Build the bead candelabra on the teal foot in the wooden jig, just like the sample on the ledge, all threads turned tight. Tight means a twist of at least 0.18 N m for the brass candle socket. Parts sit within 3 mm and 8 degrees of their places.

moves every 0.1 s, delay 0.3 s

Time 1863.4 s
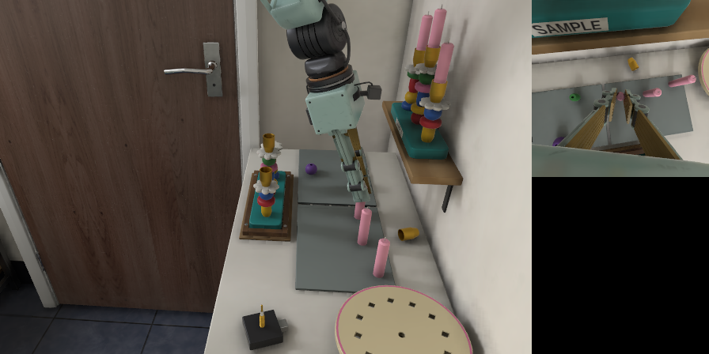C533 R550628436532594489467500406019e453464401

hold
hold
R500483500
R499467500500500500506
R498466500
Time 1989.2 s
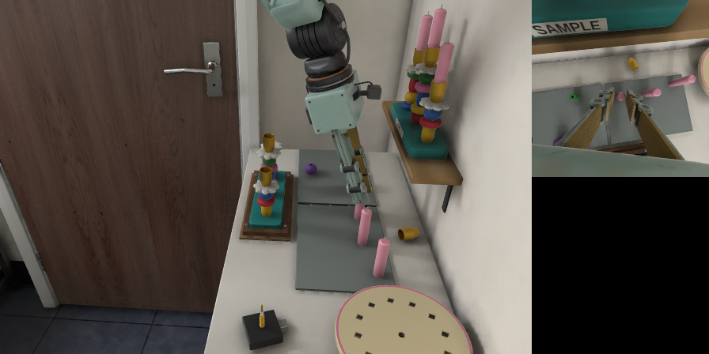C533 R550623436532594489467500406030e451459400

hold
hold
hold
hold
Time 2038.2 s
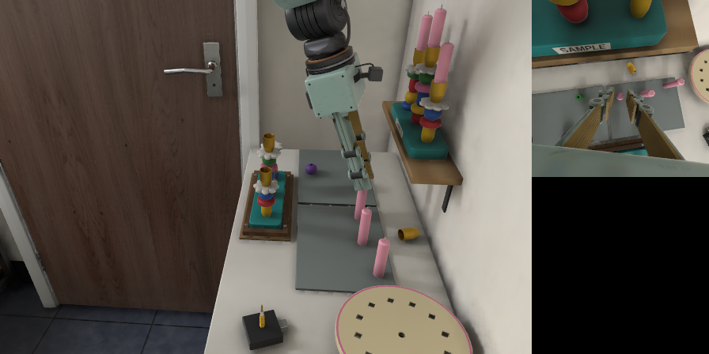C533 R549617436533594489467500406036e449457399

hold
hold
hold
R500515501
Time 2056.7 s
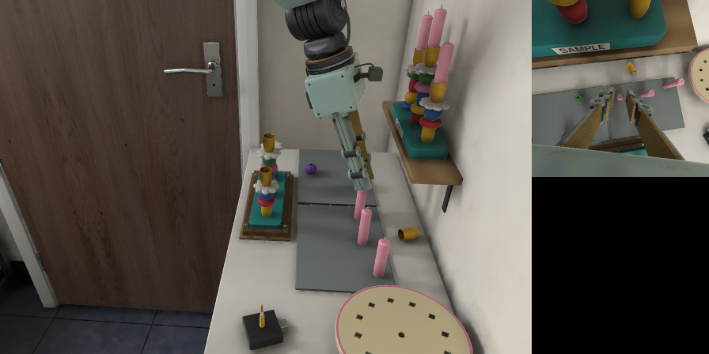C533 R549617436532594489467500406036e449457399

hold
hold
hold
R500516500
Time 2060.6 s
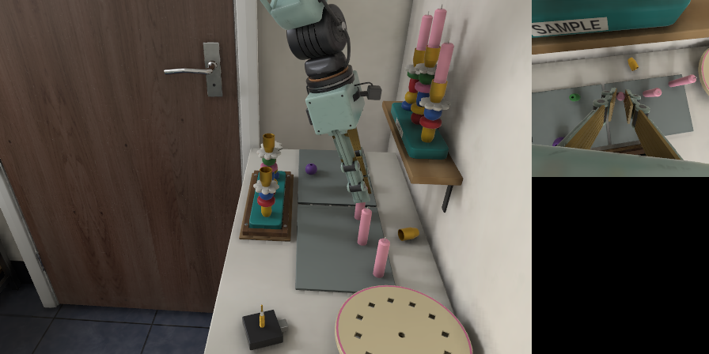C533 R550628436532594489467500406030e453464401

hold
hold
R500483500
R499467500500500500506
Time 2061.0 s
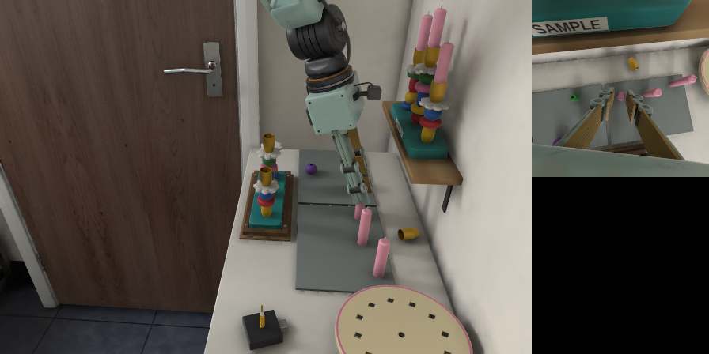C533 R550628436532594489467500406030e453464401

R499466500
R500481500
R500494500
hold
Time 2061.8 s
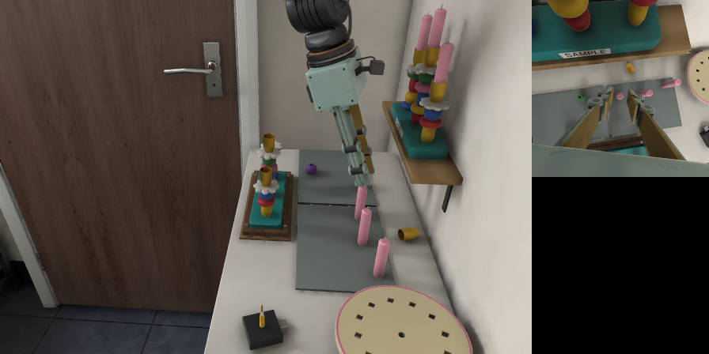C533 R549616436532594489467500406036e449456399

R500515500
R500529499
R501533500
R500523500
R500510500
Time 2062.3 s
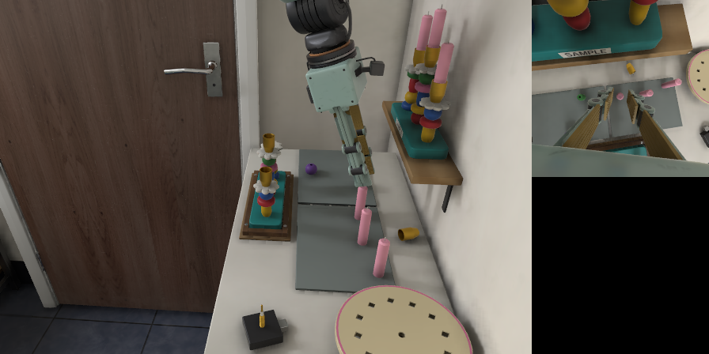C533 R549622436532594489467500406036e451460400

hold
hold
R500500500500500500478
hold
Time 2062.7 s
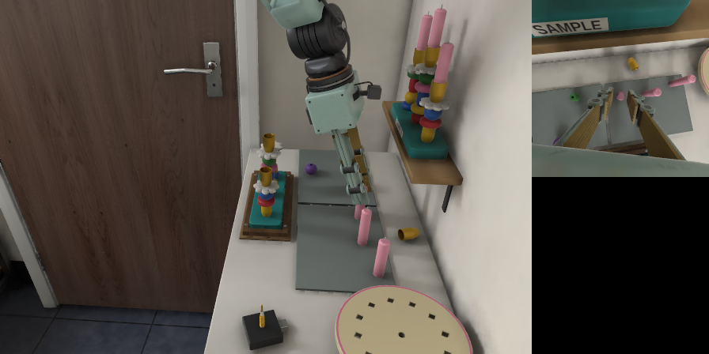C533 R550628436532594489467500406036e453464401

hold
hold
hold
hold
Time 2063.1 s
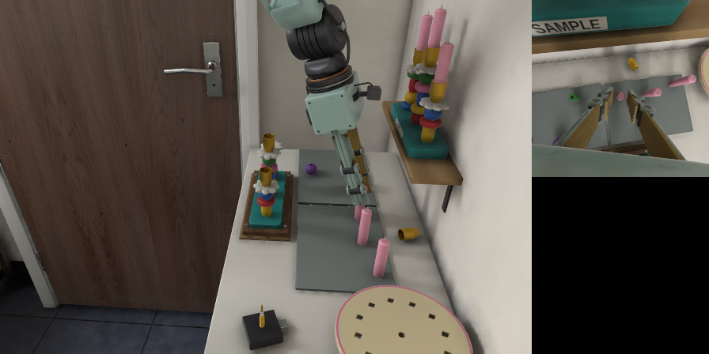C533 R550628436532594489467500406027e453464401

hold
R500500500500500500493
R500500500500500500504
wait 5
R500491500
R500484500
R499490500
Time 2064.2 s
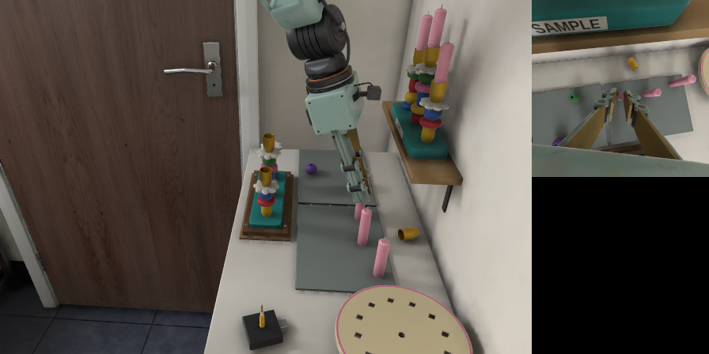C533 R550628436532594489467500406018e453464401

R500504500
R501511500
R501510500
R500506501
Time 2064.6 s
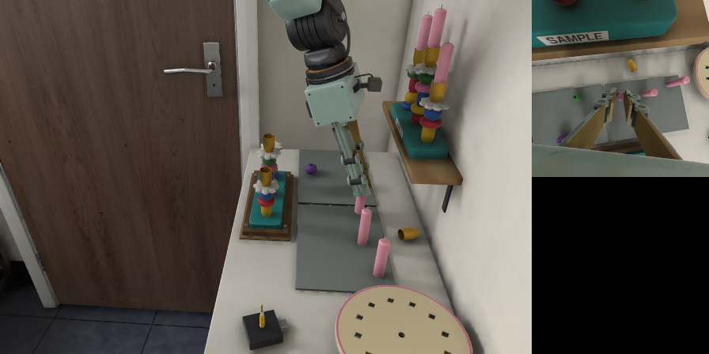C533 R549626436532594488467500406018e452462401

R500503500
hold
hold
R500500500500500500511
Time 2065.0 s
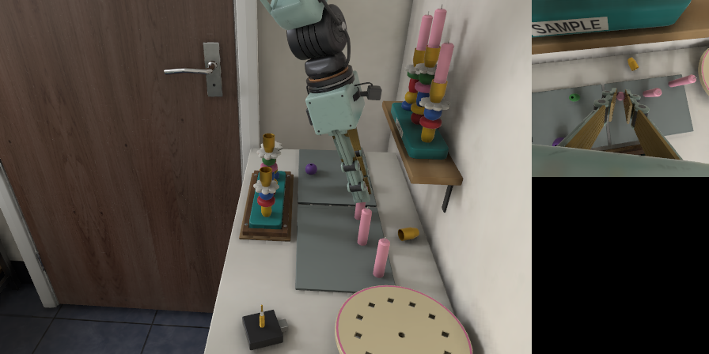C533 R550628436532594488467500406018e453464401

hold
hold
hold
hold
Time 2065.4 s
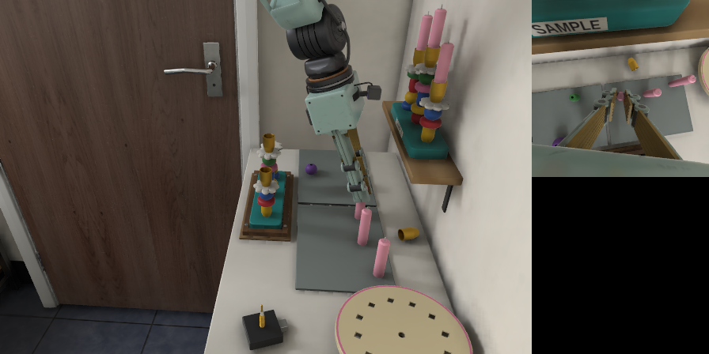C533 R550628436532594489467500406024e453464401

hold
R500483500
R499468500500500500506
R499467500
R500481501
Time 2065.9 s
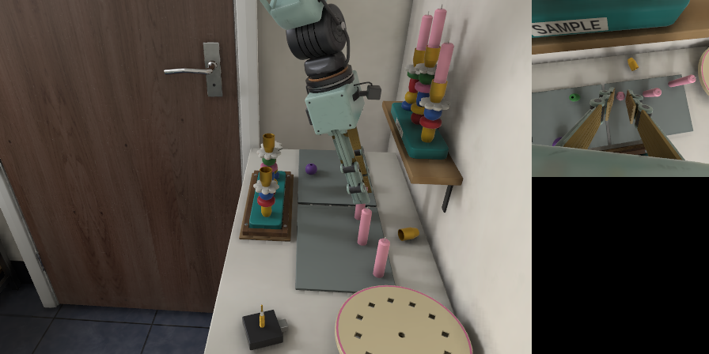C533 R550626436533594489467500406030e452462401

R500493500
hold
hold
hold
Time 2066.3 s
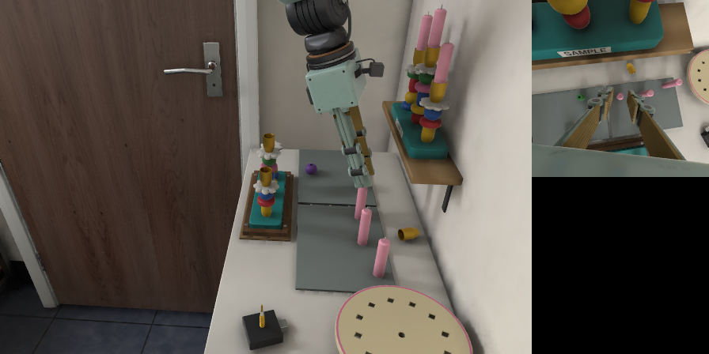C533 R549616436532594489467500406036e449456399

hold
hold
R501516500
R501530500
R501533500
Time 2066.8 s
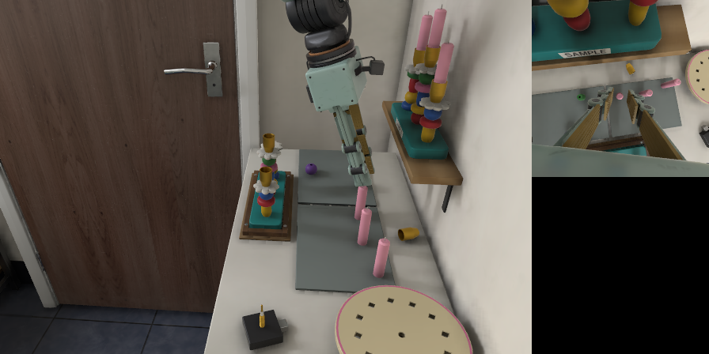C533 R549616436532594489467500406036e449456399

R500522500
R500510500
hold
hold
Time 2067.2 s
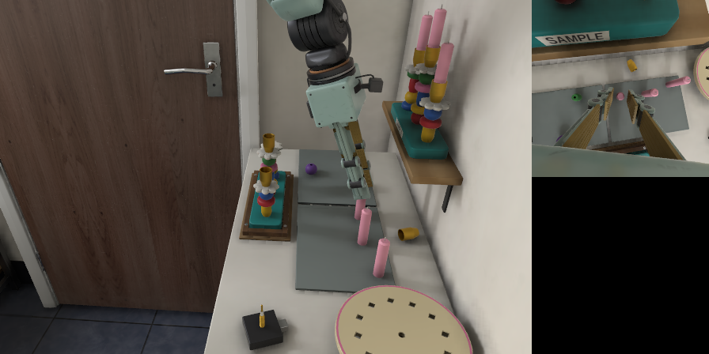C533 R550627436532594488467500406036e453463401

R500499500500500500478
hold
hold
hold
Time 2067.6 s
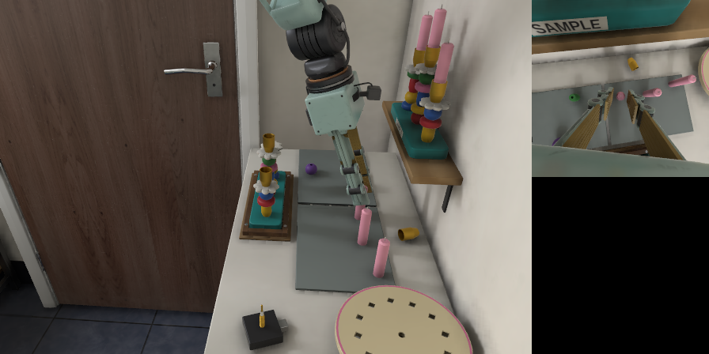C533 R550628436532594489467500406036e453464401

hold
hold
hold
R500500500500500500493
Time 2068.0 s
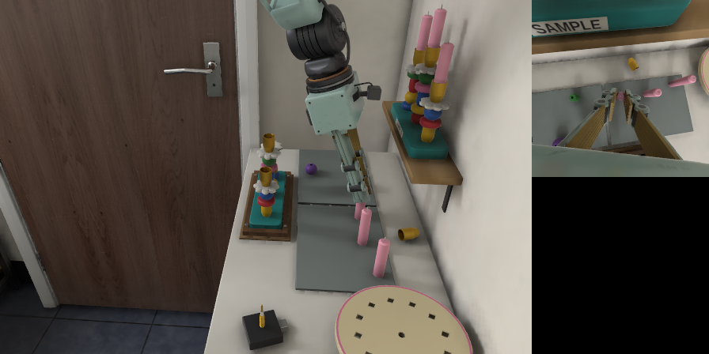C533 R550628436532594488467500406018e453464401

R500500500500500500504
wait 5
R500491500
R500484500
R499490500
R500504501
R501512500
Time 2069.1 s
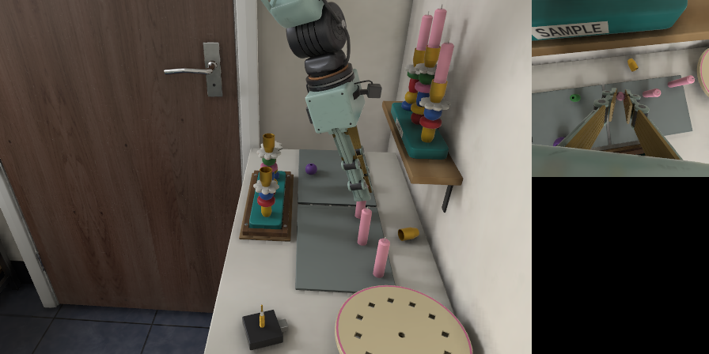C533 R550624436533594489467500406018e452462401

R500510500
R500506500
hold
hold
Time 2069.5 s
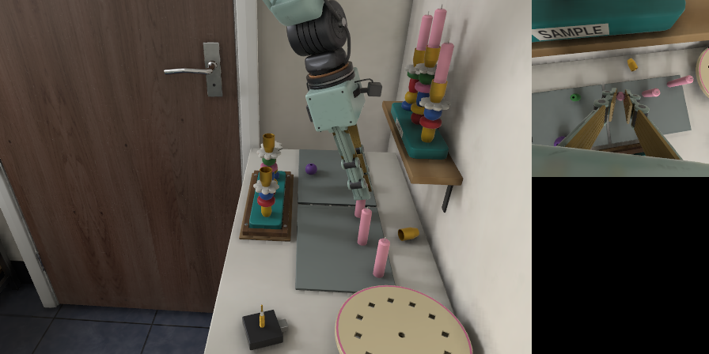C533 R550627436532594488467500406018e453464401

hold
hold
R500500500500500500511
hold
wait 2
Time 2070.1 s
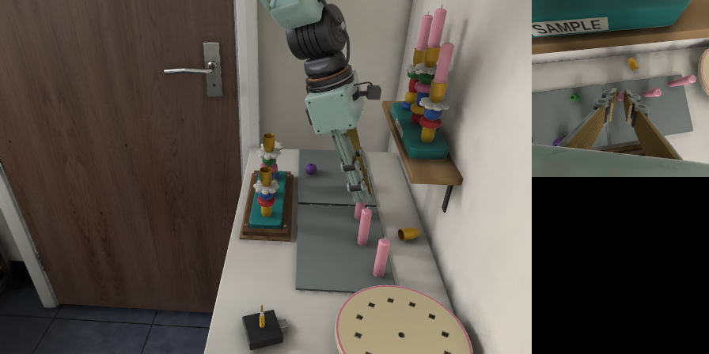C533 R550628436532594488467500406018e453464401

hold
hold
hold
hold
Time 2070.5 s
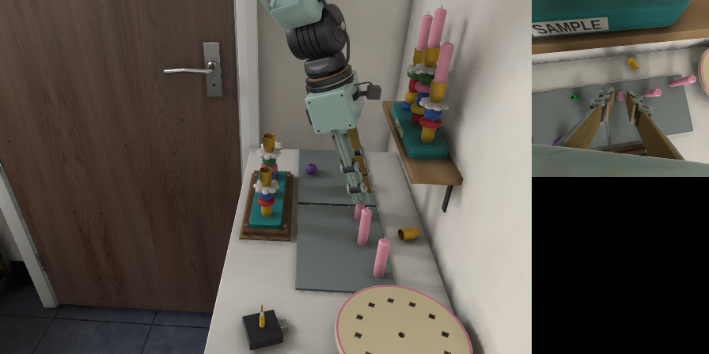C533 R550628436532594488467500406030e453464401

hold
hold
hold
hold
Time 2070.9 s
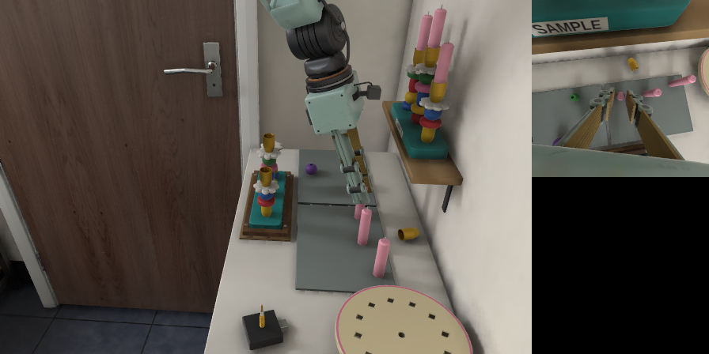C533 R550628436532594488467500406030e453464401

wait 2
R500483500
R500468500500500500506
R499467500
R499481500500500501500
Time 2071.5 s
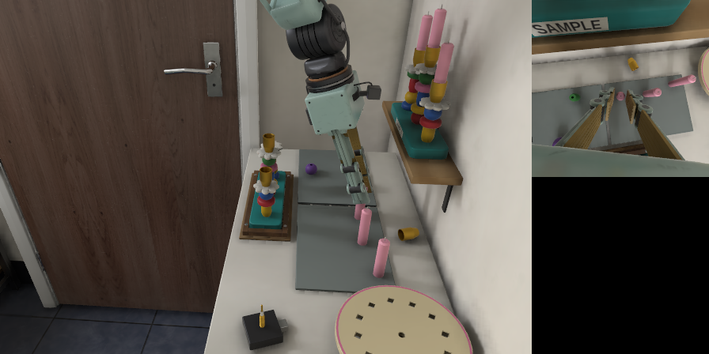C533 R550628436532594488467500406030e452462401

R500493500
hold
hold
hold
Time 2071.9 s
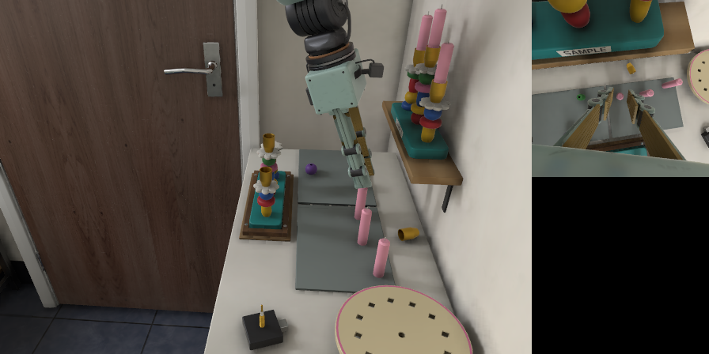C533 R549616436532594489467500406036e449456399

hold
hold
R500515500
R500530500
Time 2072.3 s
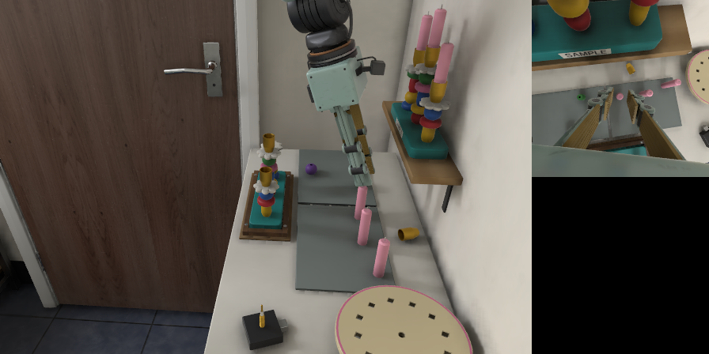C533 R549616436532594489467500406036e449457399

R500533500
R499523499
R500510500
hold
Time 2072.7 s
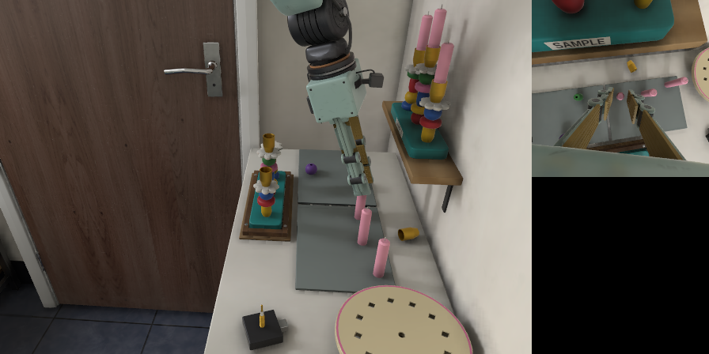C533 R550626436531594488466499406036e452462401

hold
R499499500500500500478
hold
R500500500
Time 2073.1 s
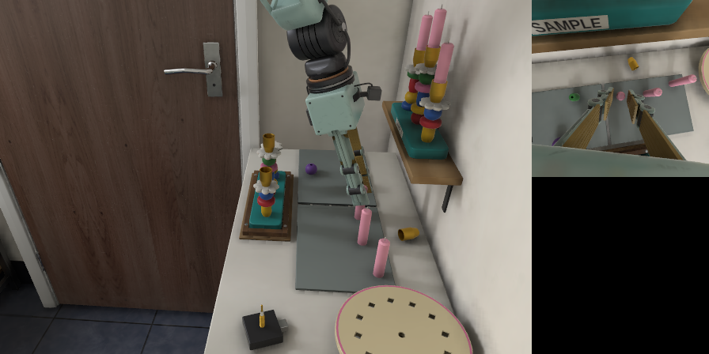C533 R550628436532594488467500406036e453464401

hold
hold
hold
hold
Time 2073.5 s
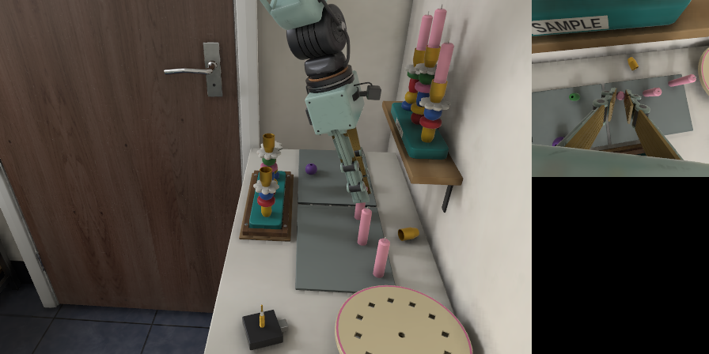C533 R549628436532594488467500406019e453464401

R500500500500500500493
R500500500500500500504
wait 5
R500491500
R500484500
R499490500
R500504500
R500512500500500500500
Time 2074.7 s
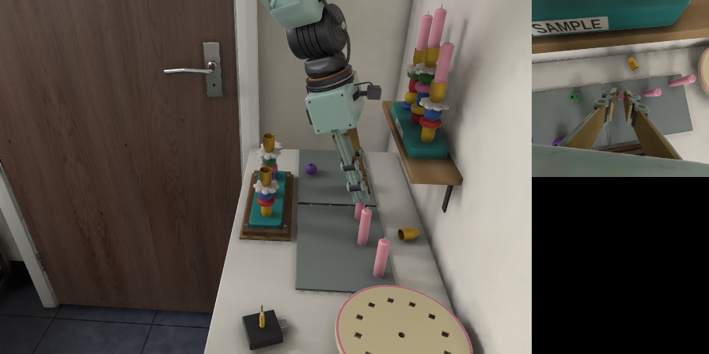C533 R549624436532594488467500406018e452462401

R500510500
R500506500
R500503500
hold
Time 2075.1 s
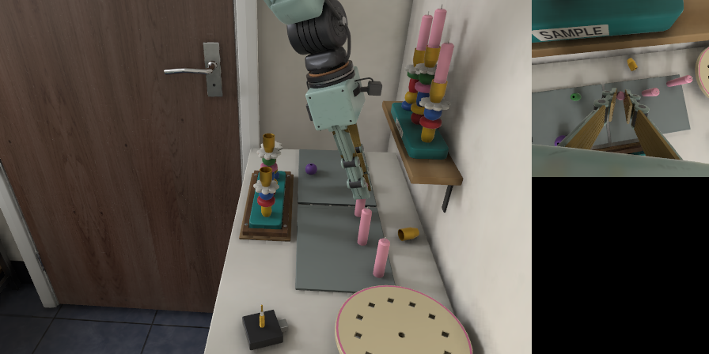C533 R549627436532594488467500406018e453463401

R500500500
R500500500500500500511
hold
hold
hold
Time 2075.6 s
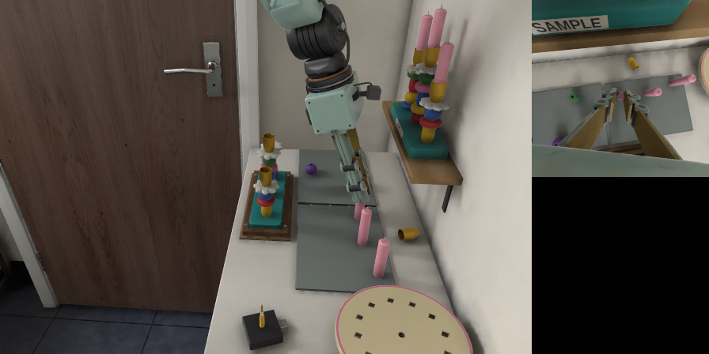C533 R549628436532594489467500406018e453464401

hold
hold
hold
hold
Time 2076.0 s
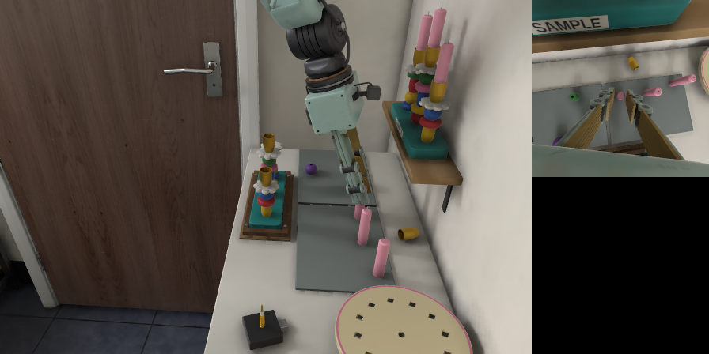C533 R549628436532594489467500406030e453464401

hold
hold
hold
R500483500
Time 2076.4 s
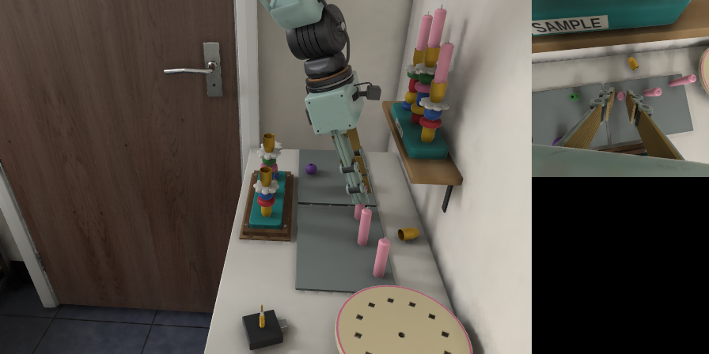C533 R549628436532594489467500406030e453464401

R500467500500500500506
R499466499
R500481500
R501493500
hold
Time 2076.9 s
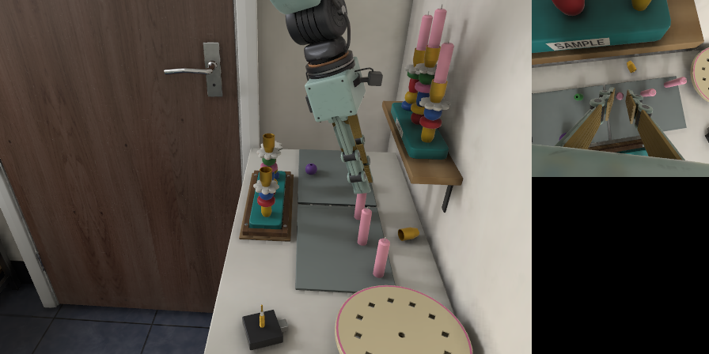C533 R549617436533594489467500406036e449457399

hold
R500501500
hold
hold
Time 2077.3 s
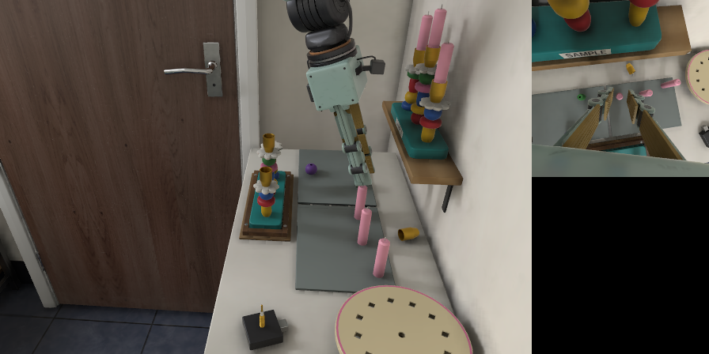C533 R549616436532594489467500406036e449456399

R500516500
R500530500
R501533501
R500522500
R500510500
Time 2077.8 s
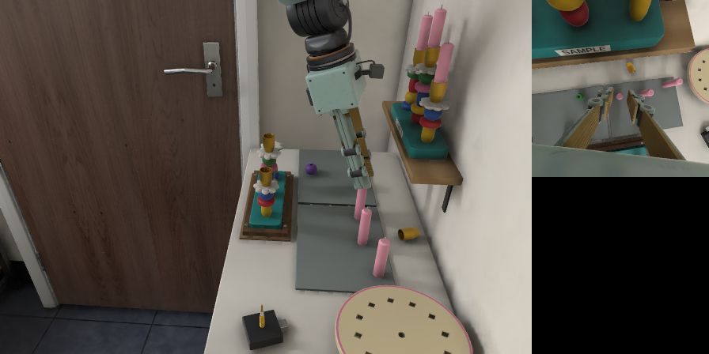C533 R549624436531594488467499406036e451460400

hold
hold
R499499500500500500478
hold
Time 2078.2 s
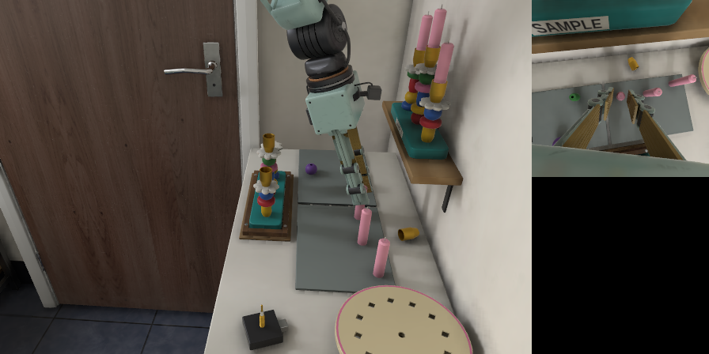C533 R550628436532594488467500406036e453464401

R500500500
hold
hold
hold
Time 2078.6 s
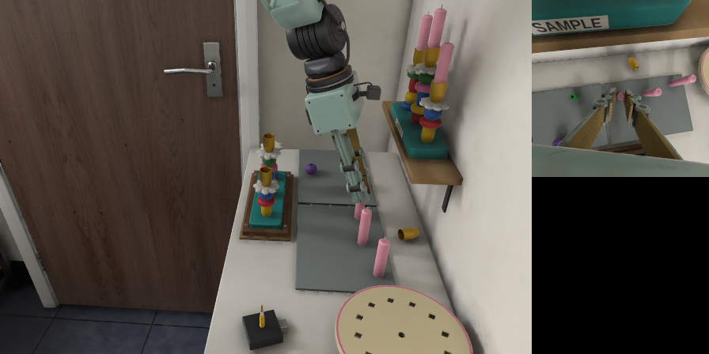C533 R549628436532594488467500406019e453464401

R500492500500500500493
R500486500500500500504
R499491500
R500504500
R500510499
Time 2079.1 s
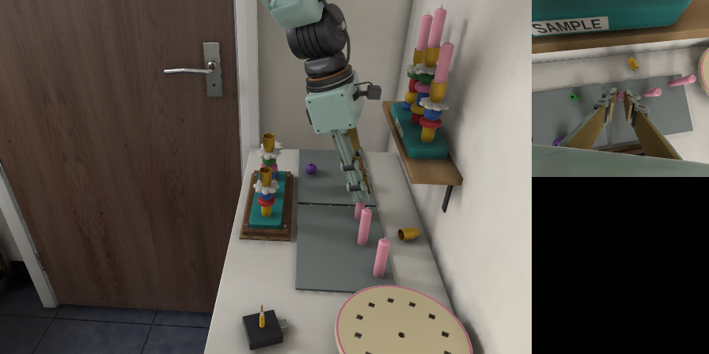C533 R549625436532594489467500406018e452462401

R500509500
R500505500
hold
hold
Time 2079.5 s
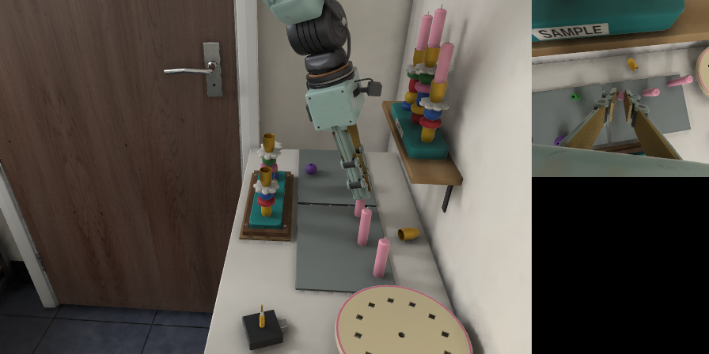C533 R549627436532594488467500406018e453464401

hold
R500501500500500500511
hold
hold
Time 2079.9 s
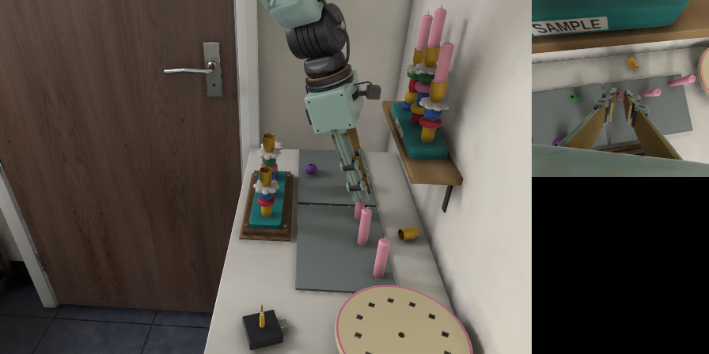C533 R549628436532594488467500406018e453464401

hold
hold
hold
R500483500
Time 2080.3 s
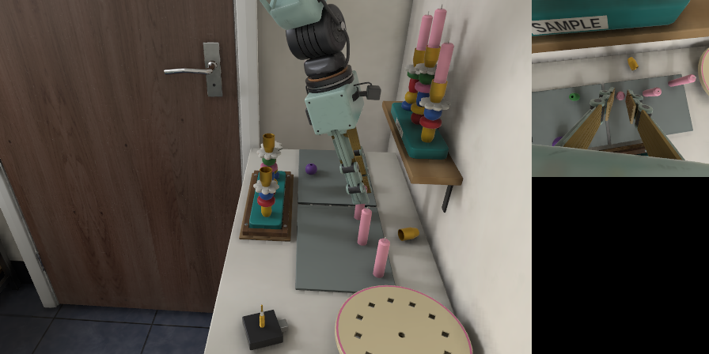C533 R549628436532594489467500406030e453464401

R500468500500500500506
R500466500
R501480500
R500493500
R500497500
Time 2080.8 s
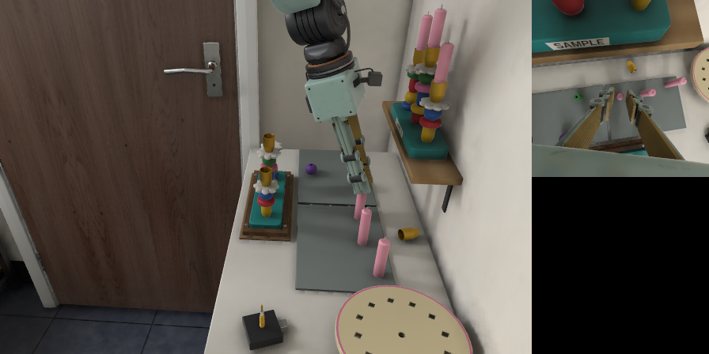C533 R549617436532594489467500406036e449457399

hold
hold
hold
hold
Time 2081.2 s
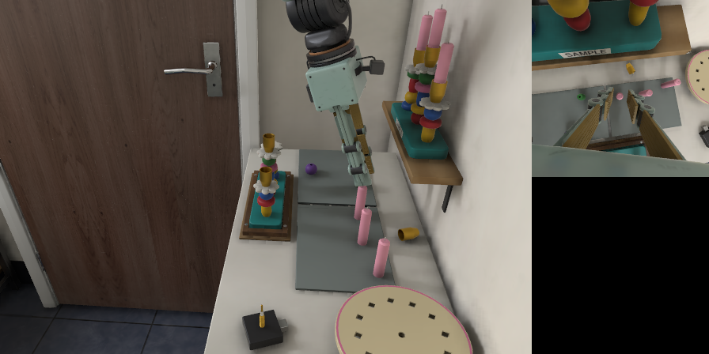C533 R549616436532594489467500406036e449456399

R500516500
R500530500
R501533500
R500522500
R500510500
